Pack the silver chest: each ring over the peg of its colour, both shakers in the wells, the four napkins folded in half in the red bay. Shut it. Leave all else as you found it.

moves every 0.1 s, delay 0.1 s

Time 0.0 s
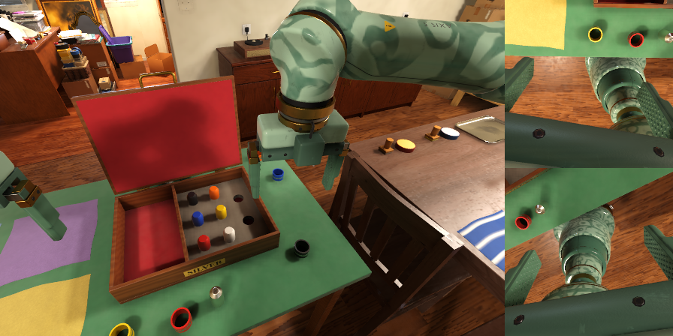C541 R517571317500600499599500515110e589523309 L421571295500600499599500516110e372511240 E491541

hold
E507510
E522534
E541563
E552580
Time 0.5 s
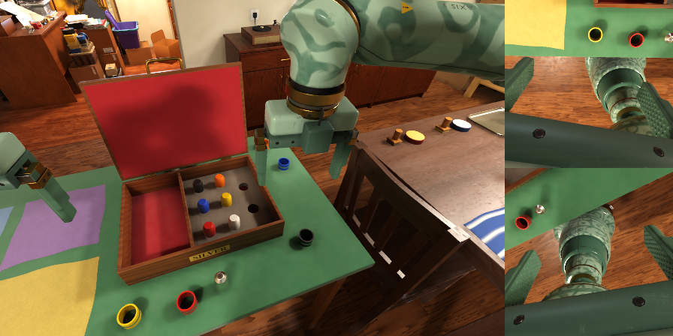C545 R521569317500600499599500510110e592522305 L424570299500600499599500511110e373510247 E494545

E550576
E534552
hold
hold
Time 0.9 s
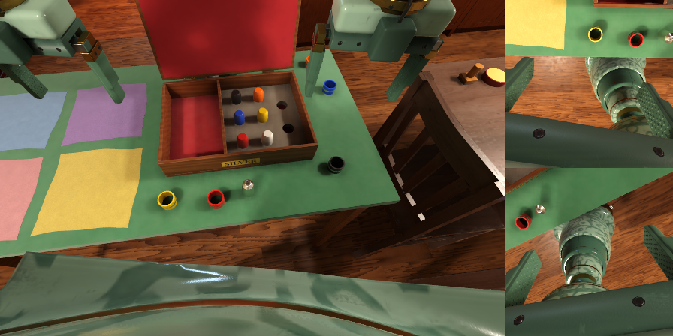C562 R538564316500600499600500491110e605516291 L439564317500600499600500492110e379504275 E505562

hold
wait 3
E502499
E517494
E545486
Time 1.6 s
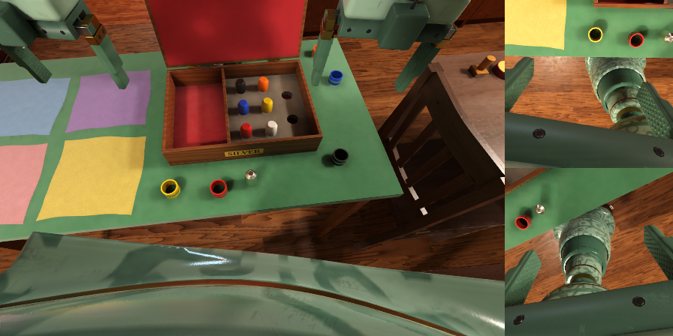C563 R539563316500600499599500490110e606516289 L440564318500600499600500490110e379504278 E506563

E580475
E611465
E631459
E636457
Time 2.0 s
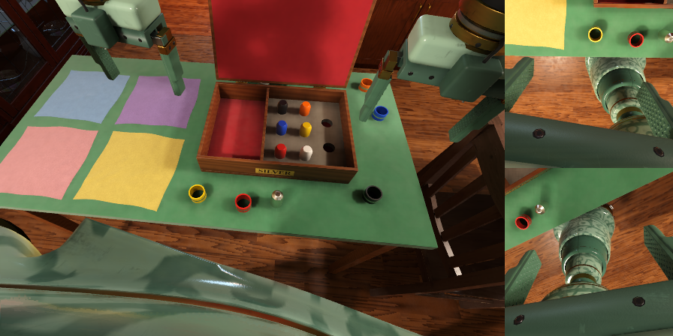C558 R560565301500600499593500463110e617517257 L465565330500600499593500464110e396505308 E522558

E627460
E603467
E568479
hold
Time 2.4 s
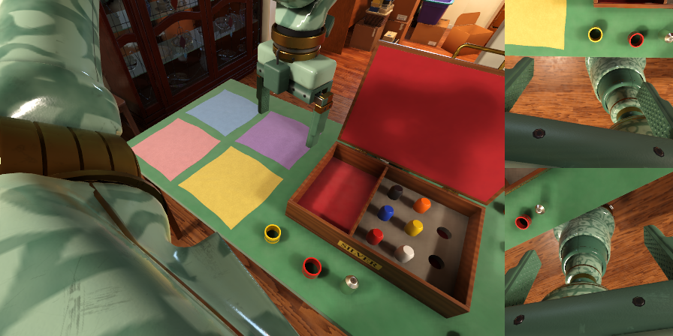C548 R587568257499600499560500420110e613521190 L522569332500600499560500420110e451508349 E553548

hold
hold
hold
hold
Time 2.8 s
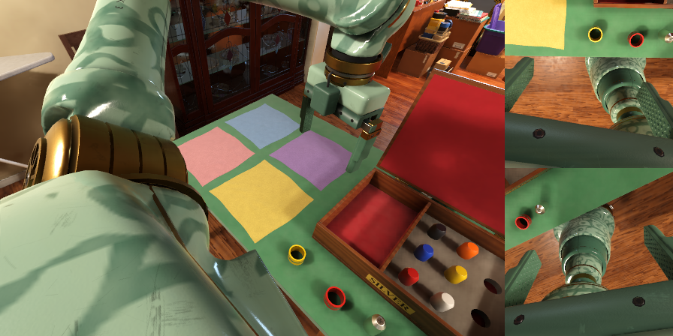C546 R590569246499600500550500413110e607521176 L534570328500600499550500413110e466509354 E560546

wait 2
E489501
E464505
E430511
E397516
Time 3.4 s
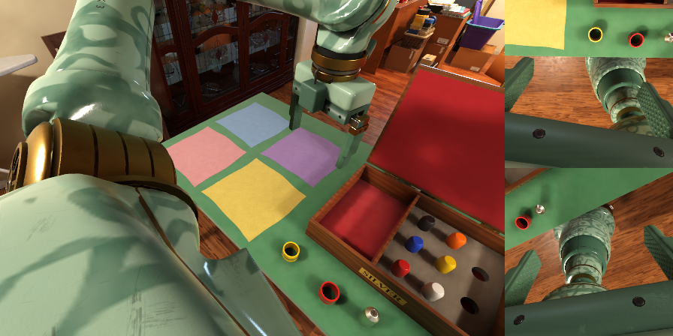C547 R588569253499600500556500417110e611521185 L526569331500600499557500418110e456509351 E556546

E373520
E364521
E369521
E389518
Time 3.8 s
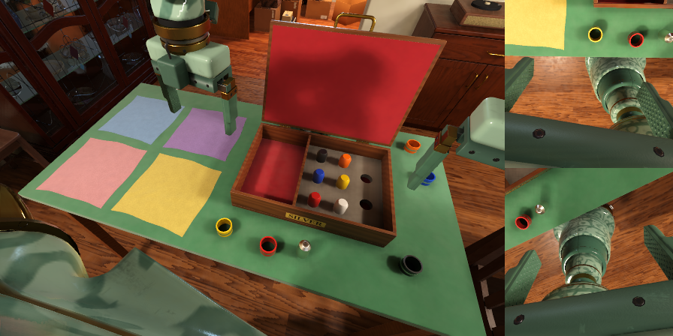C551 R564567295500600499590500457110e619519247 L472568331500600499590500457110e401507313 E526551

E421513
hold
hold
hold
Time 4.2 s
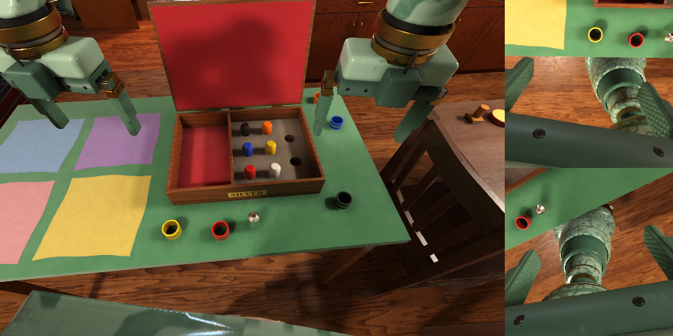C555 R540566313500600499599500489110e607518286 L441567316500600499599500489110e380506277 E506554

hold
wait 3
R500501500 L500501500
R500506500e500502500 L500506500e499509502
R500512500e501506501 L500512500e498518503
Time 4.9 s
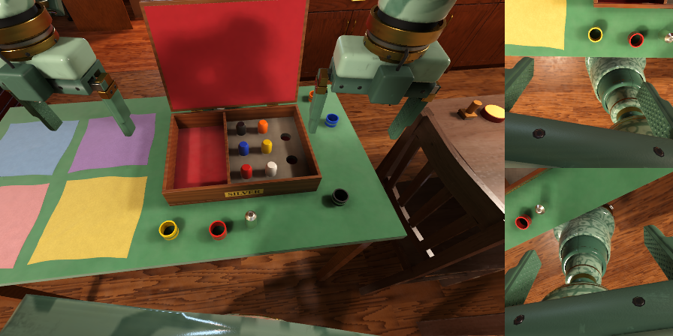C555 R539566313500600499599500490110e606518287 L440567316500600499600500490110e379506275 E506554

R500518500e501513502 L500518500e497525504
R500523500e502517503 L500523501e497528505
R500525500e502519504 L500525500e497529506
R500520500e501516504 L500521499e498524504
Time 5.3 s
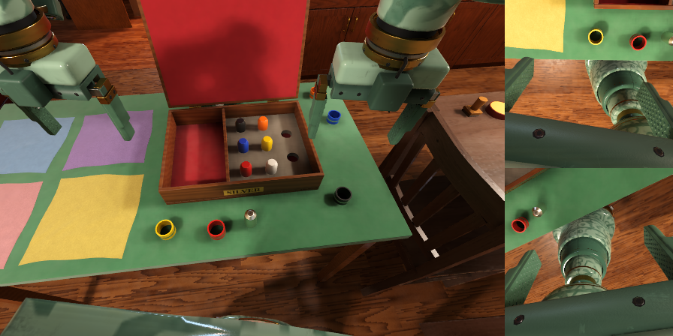C555 R538568311500600499599500490110e606517286 L440568314500600499600500490110e378509275 E506554

R500518500499500500500e501516504 L500518500e499522504
R500518500e502517504 L500518499499500500500e499523504
R500521500e502519504 L500521500e498525505
R500518500e502518504 L501518500e498523504
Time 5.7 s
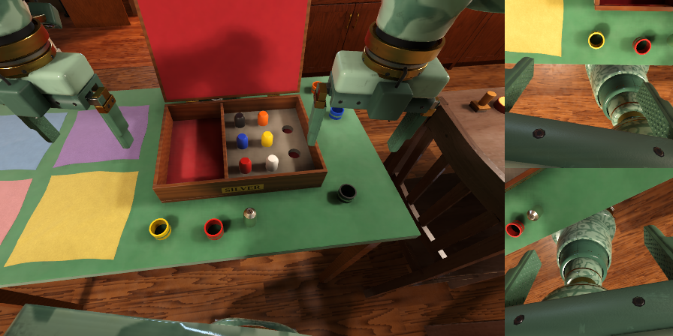C555 R538568309500600498599500490110e606516285 L439569311500600499600500490110e377512274 E506554

R500519499e502519505 L500519500e498524504
R500520499e502520505 L500520499e498526504
R500520500e502520505 L500520499e497527504
R500519499e502520505 L500519500e497526504
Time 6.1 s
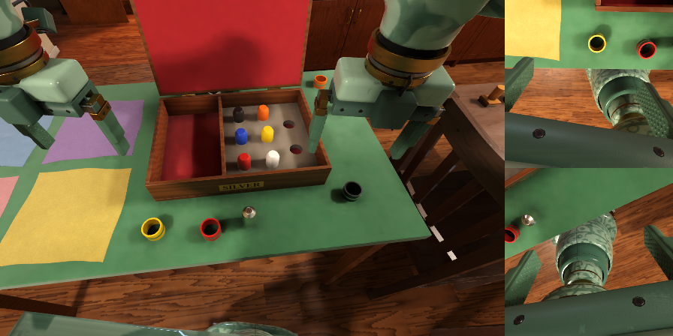C555 R538568305500600498599500490110e607515283 L439569307500600498600500490110e375514272 E506554

R500519499e502519506 L500519499e498526505
R500519499e502519506 L500519499e498526505
R500516499e502517505 L500516499501500500500e497526504
R499510499501500500500e502513504 L500511499e497523503
